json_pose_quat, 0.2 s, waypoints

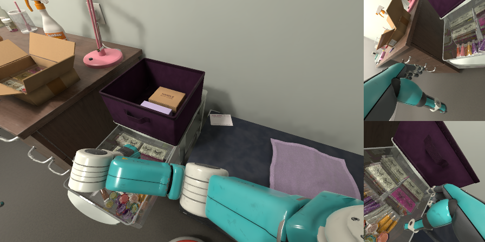R 374 34 130, 7 7 -100, 71 -71 0, 41, tips 10 -4 82, 10 65 83, 4 29 49, -7 26 44, -14 25 40. L 311 286 185, -1 0 -100, -100 0 1, 63, tips 10 8 81, 14 -69 82, 3 -70 83, -8 -70 80, -19 -69 68. Camera 142 -28 522, 61 -26 -75, -39 -92 0
{"right": {"position": [0.374, 0.034, 0.130], "rotation": [0.021, -0.923, -0.381, -0.045], "gripper": 0.041, "thumb": [0.010, -0.004, 0.082], "index": [0.010, 0.065, 0.083], "middle": [0.004, 0.029, 0.049], "ring": [-0.007, 0.026, 0.044], "little": [-0.014, 0.025, 0.040]}, "left": {"position": [0.311, 0.286, 0.185], "rotation": [0.002, 0.707, -0.707, -0.002], "gripper": 0.063, "thumb": [0.010, 0.008, 0.081], "index": [0.014, -0.069, 0.082], "middle": [0.003, -0.070, 0.083], "ring": [-0.008, -0.070, 0.080], "little": [-0.019, -0.069, 0.068]}}

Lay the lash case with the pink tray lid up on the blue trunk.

{"right": {"position": [0.375, 0.034, 0.092], "rotation": [0.021, -0.922, -0.383, -0.046], "ring": [-0.007, 0.026, 0.043], "little": [-0.014, 0.025, 0.039]}, "left": {"position": [0.312, 0.287, 0.147], "rotation": [0.000, 0.707, -0.707, -0.001]}}
